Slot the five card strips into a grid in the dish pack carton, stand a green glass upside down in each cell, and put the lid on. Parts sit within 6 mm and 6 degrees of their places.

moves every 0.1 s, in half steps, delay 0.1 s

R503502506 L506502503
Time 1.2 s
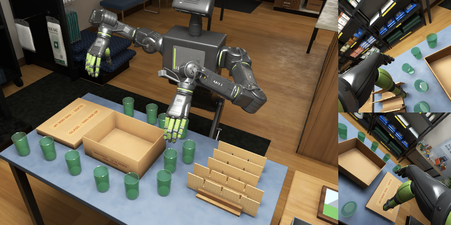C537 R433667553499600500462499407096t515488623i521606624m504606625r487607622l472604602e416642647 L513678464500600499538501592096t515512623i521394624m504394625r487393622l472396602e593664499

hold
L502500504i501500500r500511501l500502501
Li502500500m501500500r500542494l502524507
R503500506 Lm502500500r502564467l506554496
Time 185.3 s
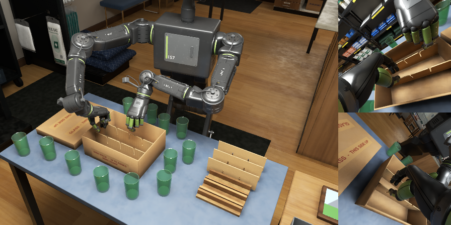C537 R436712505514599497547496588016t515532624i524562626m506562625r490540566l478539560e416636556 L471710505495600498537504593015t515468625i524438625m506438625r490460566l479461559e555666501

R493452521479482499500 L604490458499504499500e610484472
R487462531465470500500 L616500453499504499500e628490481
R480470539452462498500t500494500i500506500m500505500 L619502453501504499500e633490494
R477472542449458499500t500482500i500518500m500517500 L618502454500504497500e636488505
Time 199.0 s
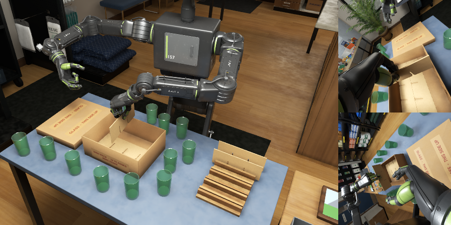C537 R410671541595501468481582446064t515507624i524586626m506586625r490540566l478539560e407650644 L459694501496600502596504474000t515461624i524449625m506447625r490458556l478458551e561649495

hold
L530500495499490501500
L560500483499480501500
L593500469499468499500e580496488
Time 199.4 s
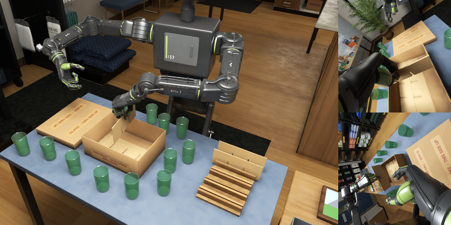C537 R410671541595501468481582446064t515507624i524586626m506586625r490540566l478539560e407650644 L463694500496600501598505479000t515461624i524449625m506447625r490458556l478458551e564649495

L615500463499460499500e602490492
L623500460499458501500e612496501
L623500460500458500500e608502511
L623502460499456499500e605500520
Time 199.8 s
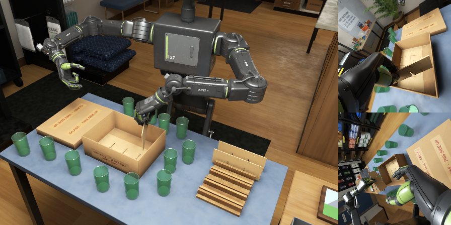C537 R410671541595501468481582446064t515507624i524586626m506586625r490540566l478539560e407650644 L491693489495600499599505512000t515461624i524449625m506447625r490458556l478458551e595646494

L623502460499456499500
L623500460500458500500
L623500460500458500500
L623502460499458499500
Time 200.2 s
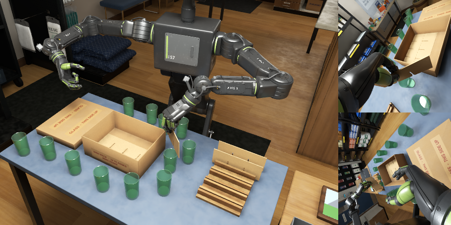C537 R410671541595501468481582446064t515507624i524586626m506586625r490540566l478539560e407650644 L514693481495600497591506540000t515461624i524449625m506447625r490458556l478458551e614646500

L622502459499458499500e569496546
L622502459500456500500e562490548
L622500459500456500500
L623500460499458499500
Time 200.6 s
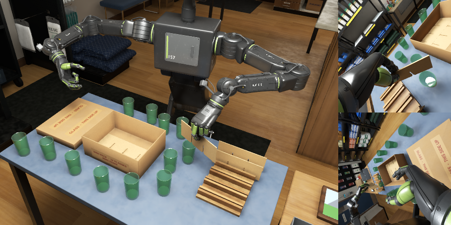C537 R410671541595501468481582446064t515507624i524586626m506586625r490540566l478539560e407650643 L544693470496600495570506571000t515461624i524449625m506447625r490458556l478458551e638644517

L623502460499458499500
L618504460500458500500
L609508463500462500500
L579526475499474499500
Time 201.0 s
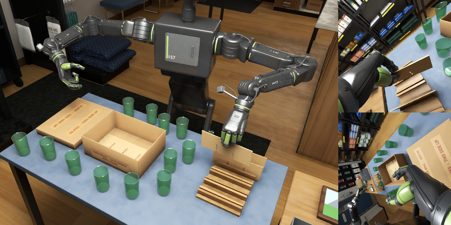C537 R410671541595501468481582446064t515507624i524586626m506586625r490540566l478539560e407650643 L570694460498600494545507589000t515461624i524449625m506447625r490458556l478458551e648643531

L542546488499486499500
L515560495
L504566501
L500568503
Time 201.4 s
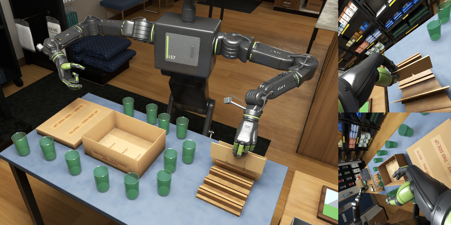C537 R410671541595501468481582446064t515507624i524586626m506586625r490540566l478539560e407650643 L575704458499600493539507592000t515461624i524449625m506447625r490458556l478458551e649644532

L500566506
L502552504
L502538504e478514468
L502522504e479506469
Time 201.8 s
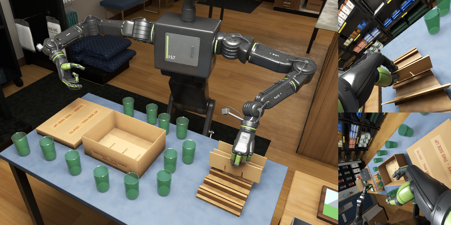C537 R410671541595501468481582446064t515507624i524586626m506586625r490540566l478539560e407650643 L575717458499600493539506592000t515461624i524449625m506447625r490458556l478458551e648647530

Le482508475
hold
hold
hold
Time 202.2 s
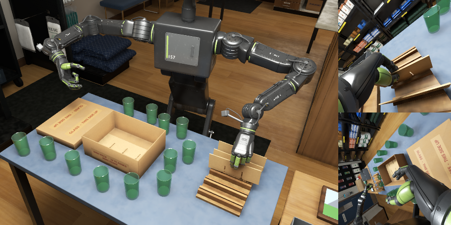C537 R410671541595501468481582446064t515507624i524586626m506586625r490540566l478539560e407650643 L575718458499600493539507592000t515461624i524449625m506447625r490458556l478458551e647647530

L500500503
L499498504499500499500
L496494507498500496500
L496494507
L497498506500502497500
